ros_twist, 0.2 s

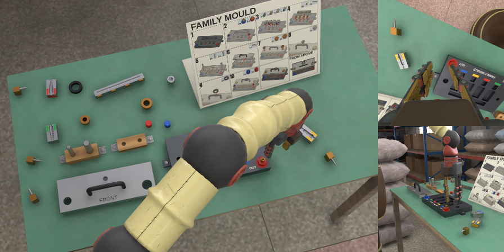R 193 -659 97, 0 0 -100, -8 100 0, 45. Base. Camera -99 -149 1433, 33 -23 -91, -56 -83 1

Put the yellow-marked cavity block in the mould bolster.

twist: {linear: {x: 0.005, y: -0.139, z: -0.003}, angular: {x: -0.01, y: -0.03, z: 1.58}}
gripper: {position: 0.078}
cmd_vel: {linear: {x: 0.000, y: 0.000}, angular: {z: 0.00}}
